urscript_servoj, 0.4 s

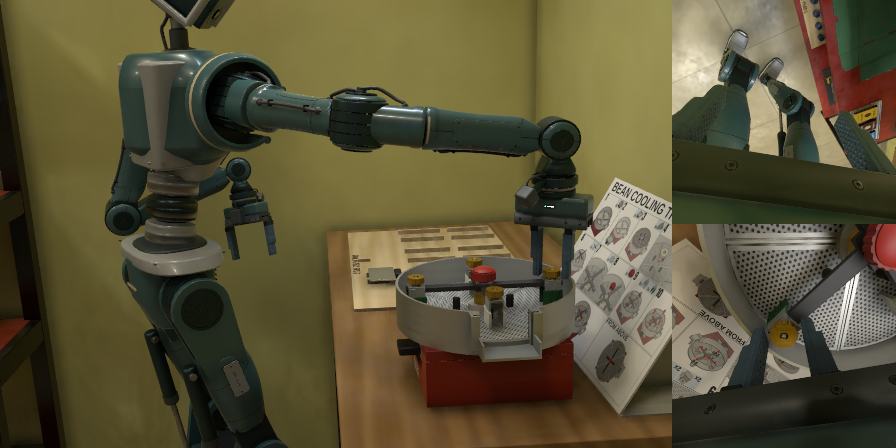R joints 67 82 -74 51 -88 83 121, 352 -705 175, -1 1 -100, -47 88 1, 34. L joints -22 14 -12 135 22 -105 50, 227 156 37, 0 -24 -97, 44 -87 22, 110. Torso joints 485. Base. Camera -527 -1516 549, 50 83 -24, 85 -52 -5
servoj([1.1649, 1.4279, -1.2853, 0.8857, -1.5373, 1.4558, 2.1039]) # right
rq_move(176) # right
servoj([-0.3853, 0.2461, -0.2134, 2.3627, 0.3855, -1.8345, 0.8716]) # left
rq_move(0) # left
set_torso([0.485])
set_base([0.000, 0.000, 0.0000])

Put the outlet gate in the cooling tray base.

servoj([1.1971, 1.5338, -1.2365, 1.1599, -1.5116, 1.5053, 2.0035]) # right
rq_move(158) # right
